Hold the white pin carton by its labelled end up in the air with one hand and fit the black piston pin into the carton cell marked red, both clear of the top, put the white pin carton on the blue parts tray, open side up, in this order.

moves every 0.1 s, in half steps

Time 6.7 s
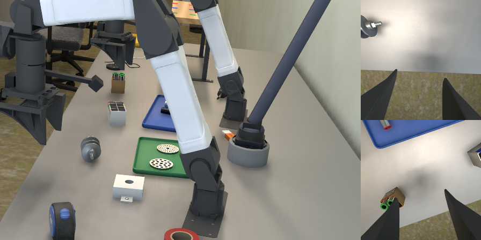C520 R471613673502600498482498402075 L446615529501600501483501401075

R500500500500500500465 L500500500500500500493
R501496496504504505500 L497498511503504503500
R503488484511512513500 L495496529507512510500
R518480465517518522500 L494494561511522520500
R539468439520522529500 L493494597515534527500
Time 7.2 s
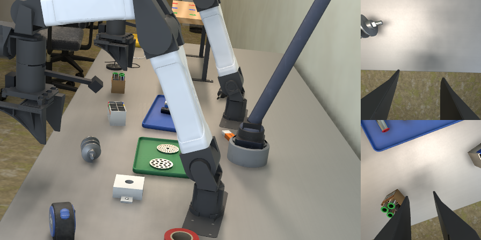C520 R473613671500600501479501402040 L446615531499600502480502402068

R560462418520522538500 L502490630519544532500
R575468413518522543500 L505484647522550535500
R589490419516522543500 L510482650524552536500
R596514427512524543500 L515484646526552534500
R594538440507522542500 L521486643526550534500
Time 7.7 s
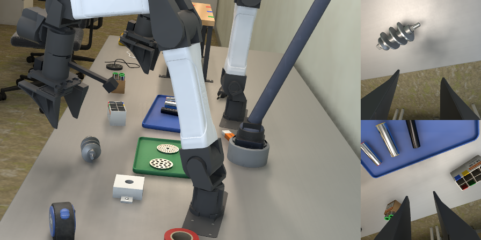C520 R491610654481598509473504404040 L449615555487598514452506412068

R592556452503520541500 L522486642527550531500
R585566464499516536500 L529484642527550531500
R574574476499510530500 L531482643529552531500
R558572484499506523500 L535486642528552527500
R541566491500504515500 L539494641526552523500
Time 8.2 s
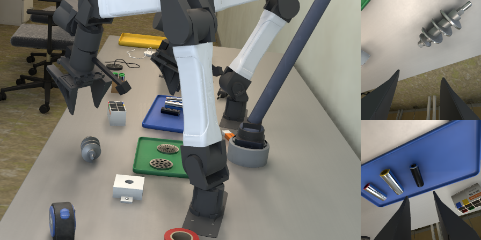C520 R509622648468594510471500404040 L456615579480593530428507431068

R527554498501502510500 L534496638526550523500
R516542503502502506500 L527496636528548521500
R508528504503502503500 L521496638528548522500
L520500641528548522500
R499510503 L524510648528550522500
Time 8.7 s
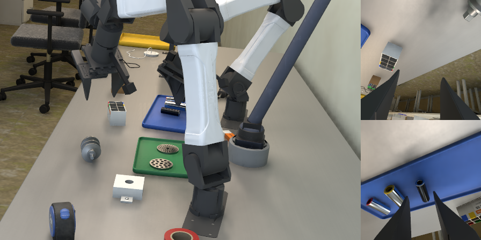C520 R513628648467594510471500404040 L462613600480585548412505453068

L530516652528552521500
L535526642525550519500
L537538622522544516500
L533544596519536513500
L525550572514526510500
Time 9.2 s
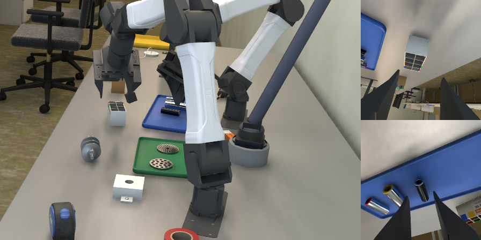C520 R512628648467594510471500404040 L470618620486578561403502476068

L518556544508518506500
L515560520500512500500
L511554507
hold
hold
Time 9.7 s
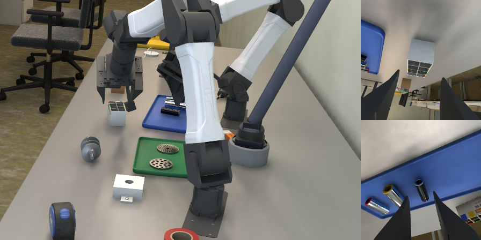C520 R512628648467594510471500404040 L471623623487577563402500480068

hold
L508524506499504498500
L503528510500498500500
L500536515503492501500
L500558521503490501500
L504580524503490501500
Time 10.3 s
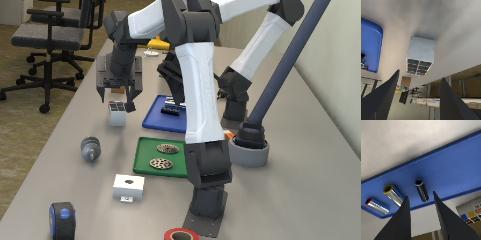C520 R512628648467594510471500404040 L470623624485575565402499478068

L507594517497492499500
L512594505495494497476
L511580496492496496500
L511560494492498496500
L508542498
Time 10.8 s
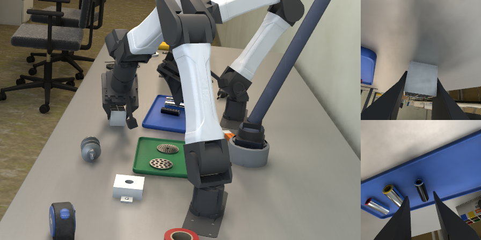C520 R512628648467594510471500404040 L472635625485577562403500476044

hold
hold
hold
L507528496497498499497
L507528496495498497497
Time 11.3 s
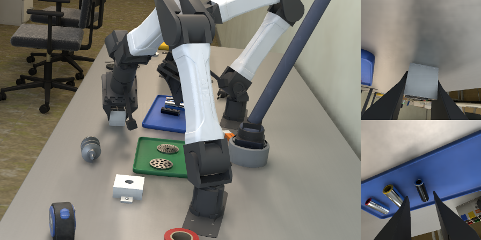C520 R512628648467594510471500404040 L471636626485576563403500476041

L509528495495498497497
L509528495495498497500
L509528495495498497497
L509528495495498497497
L509528495495498497497
L509528495495498497497
L509528495495498497497
L509528495495498497497
R503508501500498500500 L509528495495498497497
R502512499499494498500 L509528495495500497497
R496524495497490499500 L509528495495500497497
R491536492496486499500 L509528495495500497497
R493546492497486497500 L509528495495500497497
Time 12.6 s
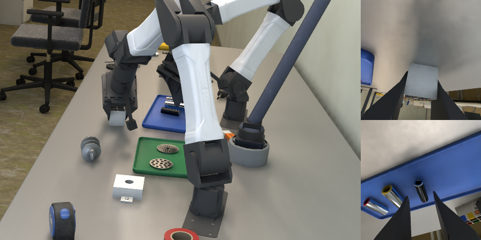C520 R512629648466594509472500404040 L471636626485576563403500476041

R498550494 L509528495495498497497
R501544497499494496500 L509528495495498497497
R504538501499496496500 L509528495495498497497
R507528502499498496500 L509528495495500497497
R508524504 L509528495495500497497
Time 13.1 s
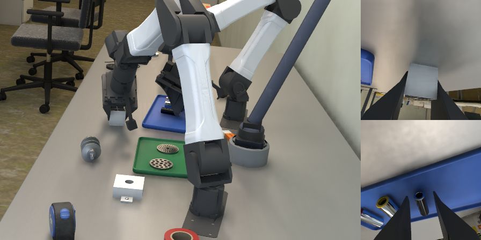C520 R512636648468595508476500403040 L471636626485576563403500476041

R508518504499500496500 L509528495495500497497
R507514502 L508528493495500497497
L508528493495500497497
L508528493495500497497
R504510501499498498460 L508528493495500497497
L508528493495500497497
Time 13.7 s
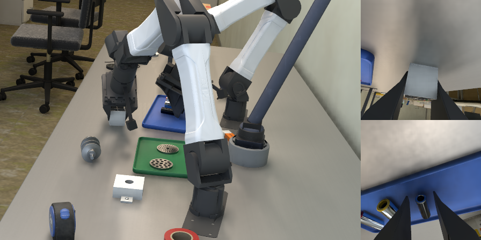C520 R513637648469595508476501403038 L471636626485576563403500476041

L508528493495500497497
L508528493495500497497
L508528493495500497497
L508528493495500497497
L508528493495500497497
L508528493495500497497
L508528493495500497497
R506508500 L509526495495500497497
R504496499 L506512500497500499497
R503482495497500497500 L504492505500500500497
R510458484491502490500 L504462507503504503497
R516432472484504484500 L511432503506510504497
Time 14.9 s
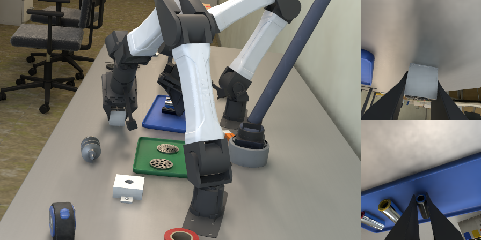C520 R514635648471595508476501403017 L471635626485576563403500476041

R515402443470506480500 L525412479505520509497
R512388420459510476500 L539394452502530512500
R518392406452512469500 L551380431504542520500
R523402402449512464500 L562390411504550526500
R527414401449512460500 L570420398500556527500
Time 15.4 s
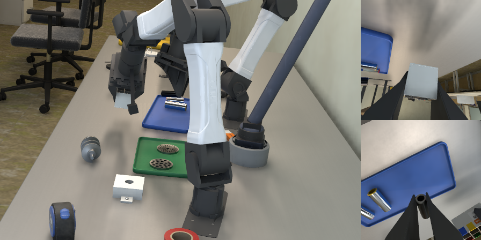C520 R512618636479597489471483406017 L476618618487572568401491490041

R529418400449512458500 L571450395499558530500
R524418400449512458500 L568470405500558532500
R521416401449514458500 L564478417505558534500
R519414402449514458500 L562482424507558535500
R516412405450514457500 L561488428510558537500
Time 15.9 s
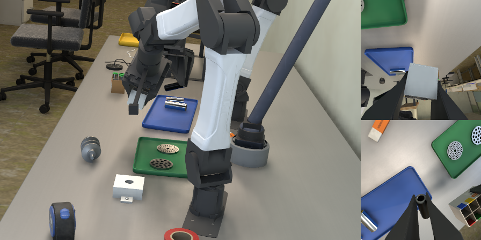C520 R513606622497594466460467414017 L486613601494570571405474517041

R514410405450514457500 L555494436511552534500
R510408406452514455500 L549498449510546530500
R506406408452514455500 L537500465510538524500
R500406410454514454500 L527500479509530520500
R492408410454514454500 L518500490
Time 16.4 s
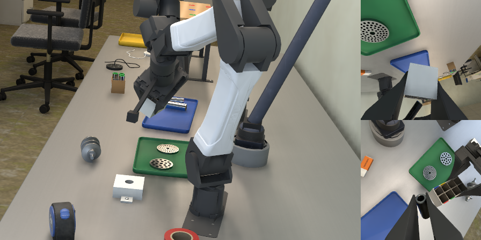C520 R513594609512583445446458426017 L493614591500568574415461535041

R484414411455512458500 L511498496507516510500
R479430416459510463500
R480448425465508469500
R487470441476506476500
R492486456482504483500
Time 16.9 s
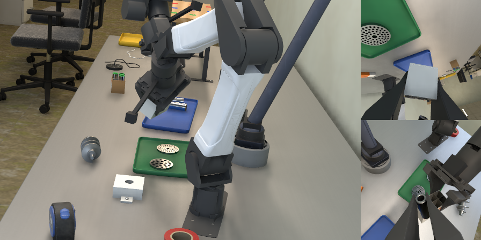C520 R510588598522570432435458436017 L493614591501567574417458538041

R496494468487502487500 L506494504
R498498475491500490500
hold
hold
hold
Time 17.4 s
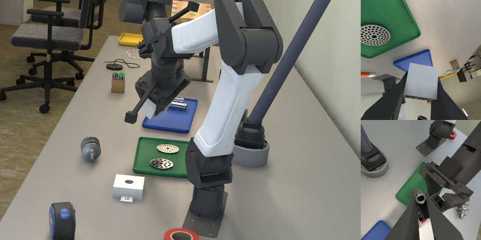C520 R509588596523568431434459437017 L494614591501567574418458538041

hold
R499494492491500499500
R496494495489500504500
R494496496486500509500
R495500497482498510500 L505494503505504503497
R499504498484498509500 L505494503505504503497
R500504500484498509500 L505494503505504503497
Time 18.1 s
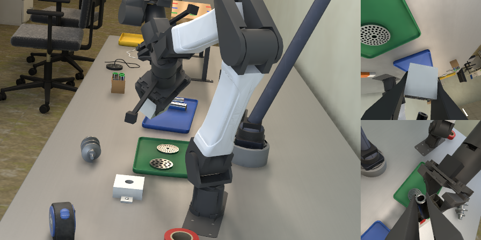C520 R508590596522567429435456438017 L494614591501567574418458538041

R501500502 L505494503505504503497
R501496502485500507500 L505494503505504503497
R503492501487500504500 L503494503505504503497
R504490501 L503494503505504503497
R504488501 L503494503505504503497
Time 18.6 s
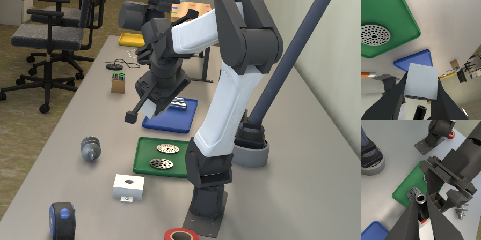C520 R508593596521566428435454439017 L494614591501567574418458538041

L505494503505504503497
L505494503505504503497
L505494503505504503497
R503486501 L503494503505504503497
R496500501492500501500 L503496503505504503497
R490516503493500498500 L503496503505504503497
R489524506 L505496503505504503497
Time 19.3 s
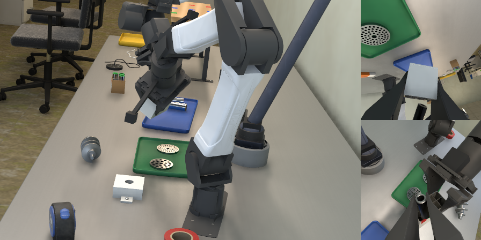C520 R508593597520566428435454440017 L494614591501567574418458538041

R489526506496500495500
R498524507499500490500 L503494503505504503497
R506516506500500487500 L503494503505504503497
R511512509502500487500
R514512512503500484500 L502490508507504502497
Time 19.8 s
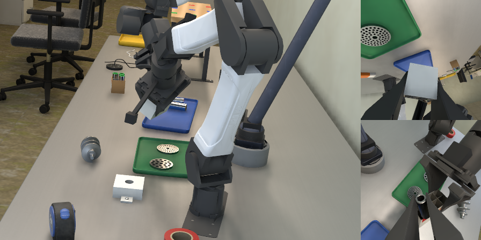C520 R507595597522565428434455440017 L494614590501567574418458538041

R518512511505500482500 L502490508507504502497
R518510511 L502490508507504502497
R516508510503500484500 L502490508507504502497
L502490508507504502497
R513508508 L502490506508504504497
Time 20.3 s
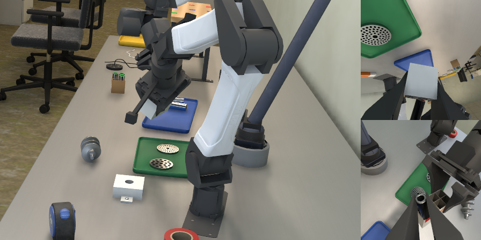C520 R508596598524565428433458439017 L494614591501567574418459539041

L500490506506504504497
L500490506506502504497
L499490504506502504497
R510510505501502491500 L499492504505502503497
R508510504503502501500 L499492504505502503497
R509508501503502510500 L499492504506502504497
R516508505506502506500 L499490504506502504497
